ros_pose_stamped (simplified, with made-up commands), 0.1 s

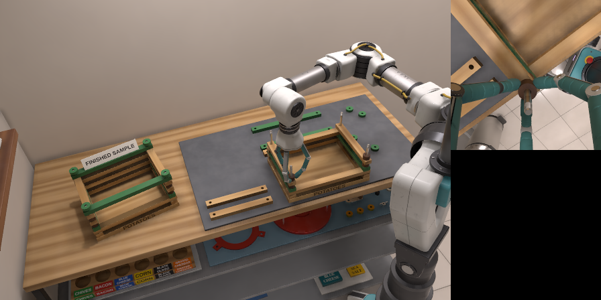R 437 -3 123, -1 -1 -100, -98 18 1, 18, tips 0 -14 199, 15 8 199, -13 8 199. Base. Camera -151 800 1144, 55 -50 -66, -74 -67 -11
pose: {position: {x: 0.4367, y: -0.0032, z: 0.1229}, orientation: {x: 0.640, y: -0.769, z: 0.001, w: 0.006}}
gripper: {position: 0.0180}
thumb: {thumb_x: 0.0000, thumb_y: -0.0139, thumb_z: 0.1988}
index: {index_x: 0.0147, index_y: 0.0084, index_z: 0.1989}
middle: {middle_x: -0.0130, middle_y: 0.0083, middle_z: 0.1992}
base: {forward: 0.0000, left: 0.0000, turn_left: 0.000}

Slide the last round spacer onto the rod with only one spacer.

pose: {position: {x: 0.4369, y: -0.0033, z: 0.1227}, orientation: {x: 0.640, y: -0.769, z: 0.001, w: 0.006}}
gripper: {position: 0.0034}
thumb: {thumb_x: 0.0000, thumb_y: -0.0119, thumb_z: 0.1983}
index: {index_x: 0.0117, index_y: 0.0069, index_z: 0.1984}
middle: {middle_x: -0.0105, middle_y: 0.0073, middle_z: 0.1987}
base: {forward: 0.0001, left: -0.0001, turn_left: 0.000}
